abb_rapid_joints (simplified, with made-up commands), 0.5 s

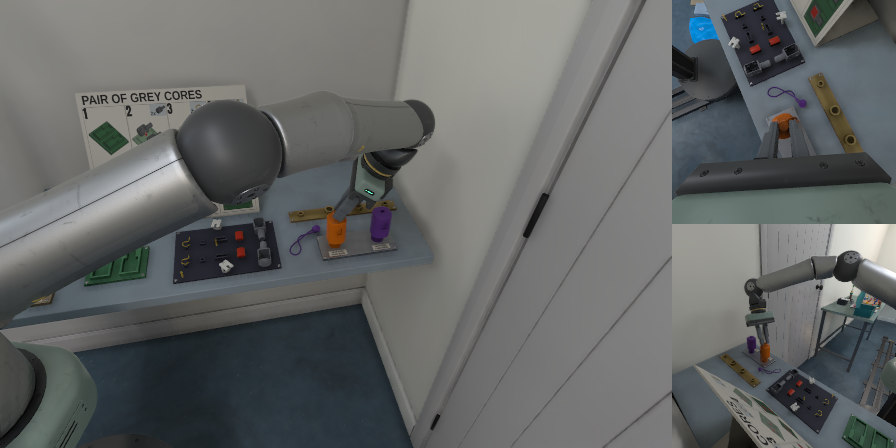R joints 69 63 41 59 -15 85 -127, 473 -420 104, 1 46 -89, 100 -1 1, 15. Torso joints 354. Base. Camera -150 -444 617, 75 4 -66, 10 -99 5
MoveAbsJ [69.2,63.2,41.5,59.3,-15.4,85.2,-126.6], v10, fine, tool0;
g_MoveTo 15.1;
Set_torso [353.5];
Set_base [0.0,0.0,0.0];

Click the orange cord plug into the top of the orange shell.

MoveAbsJ [69.0,64.0,40.9,60.5,-16.1,83.2,-126.4], v30, fine, tool0;
g_MoveTo 0.4;
Set_torso [351.8];
